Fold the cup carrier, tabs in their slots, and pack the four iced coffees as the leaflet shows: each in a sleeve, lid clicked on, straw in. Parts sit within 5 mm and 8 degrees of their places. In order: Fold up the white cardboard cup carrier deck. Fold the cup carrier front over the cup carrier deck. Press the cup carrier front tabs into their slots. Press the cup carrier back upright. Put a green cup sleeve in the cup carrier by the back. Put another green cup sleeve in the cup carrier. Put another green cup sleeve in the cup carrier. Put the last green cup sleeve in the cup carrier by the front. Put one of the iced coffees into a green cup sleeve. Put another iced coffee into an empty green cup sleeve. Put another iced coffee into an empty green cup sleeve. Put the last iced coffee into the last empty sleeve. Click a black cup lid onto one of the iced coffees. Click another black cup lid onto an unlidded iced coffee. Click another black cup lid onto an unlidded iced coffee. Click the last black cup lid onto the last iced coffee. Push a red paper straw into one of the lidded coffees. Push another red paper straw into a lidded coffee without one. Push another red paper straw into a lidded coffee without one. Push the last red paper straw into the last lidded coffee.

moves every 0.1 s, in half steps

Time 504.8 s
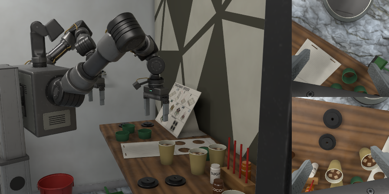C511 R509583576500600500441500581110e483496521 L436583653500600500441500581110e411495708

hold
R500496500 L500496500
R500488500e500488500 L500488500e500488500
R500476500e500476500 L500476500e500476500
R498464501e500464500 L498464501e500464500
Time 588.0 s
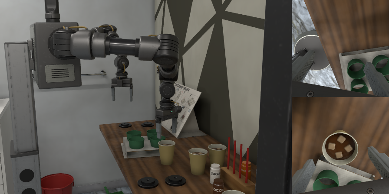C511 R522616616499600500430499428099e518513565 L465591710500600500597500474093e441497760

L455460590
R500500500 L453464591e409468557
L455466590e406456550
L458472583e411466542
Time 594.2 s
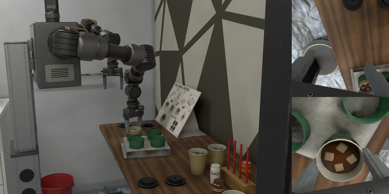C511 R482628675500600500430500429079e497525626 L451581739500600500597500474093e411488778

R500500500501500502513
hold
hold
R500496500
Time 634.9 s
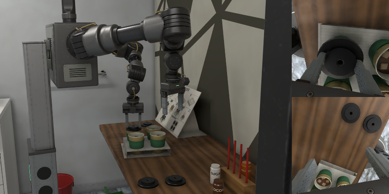C511 R527581589500600500429500429091e524490533 L482622675500600500600500500055e482524728

hold
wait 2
R501500502
hold
L500500500
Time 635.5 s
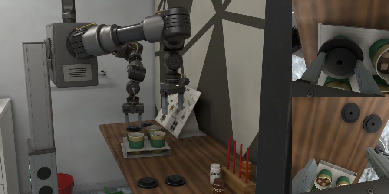C511 R527581589500600500429500429091e524490533 L482623675500600500600500500055e482524728

hold
hold
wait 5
L500500500500500500515
hold
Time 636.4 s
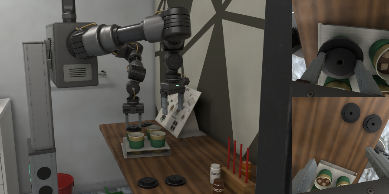C511 R527581589500600500429500429091e524490533 L482623675500600500600500500055e482524728

hold
hold
R495502496500500500482 L500494500
R482514483 L498474501
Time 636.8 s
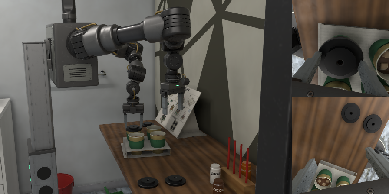C511 R527581589500600500429500429091e524490533 L482623675500600500600500500070e482524728

R464528466 L499450506
R448546448 L497420514
R439560441 L493404523
R437574441 L491400541
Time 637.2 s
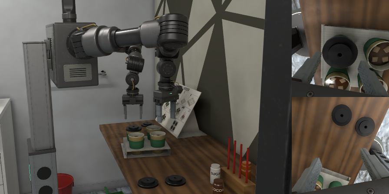C511 R518589580500600500429500429073e521497525 L482608677500600500600500500070e482513732

R442582445 L487408562e472412565
R448588450 L485420581
R455590458 L482434592
R458596463 L479448598
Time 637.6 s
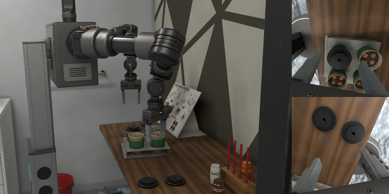C511 R508605571500600500430500429073e515510517 L479593690500600500600500500070e474497747

R464600466 L479458603500500500500
R468604468 L477468606
R473600472 L477474609e407462585
R481582481 L477480609e403460575
